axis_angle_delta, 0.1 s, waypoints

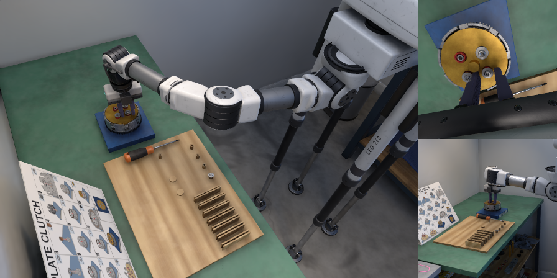R 754 -366 105, -1 0 -100, -99 12 1, 26. Base. Camera 932 410 933, -35 -52 -78, -87 49 7

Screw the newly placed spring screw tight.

position: -0.1 0.0 0.0; rotation: 0.01 0.00 1.00 10.8; gripper: 2.5
base: 0.0 0.0 0.0
